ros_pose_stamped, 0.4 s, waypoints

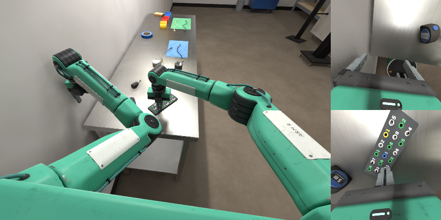R 650 105 882, -1 -1 -100, 0 -100 1, 4. L 556 415 985, 0 0 -100, 0 -100 0, 110. Camera 134 11 1474, 64 8 -76, 12 -99 0
right_pose: {position: {x: 0.6504, y: 0.1051, z: 0.8823}, orientation: {x: 1.000, y: 0.000, z: -0.003, w: 0.003}}
right_gripper: {position: 0.0044}
left_pose: {position: {x: 0.5556, y: 0.4146, z: 0.9846}, orientation: {x: 1.000, y: 0.000, z: -0.001, w: 0.000}}
left_gripper: {position: 0.1100}

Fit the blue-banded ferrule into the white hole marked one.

right_pose: {position: {x: 0.6508, y: 0.1055, z: 0.8781}, orientation: {x: 1.000, y: 0.000, z: -0.003, w: 0.003}}
right_gripper: {position: 0.0004}
left_pose: {position: {x: 0.5555, y: 0.4143, z: 0.9847}, orientation: {x: 1.000, y: 0.000, z: -0.001, w: 0.000}}
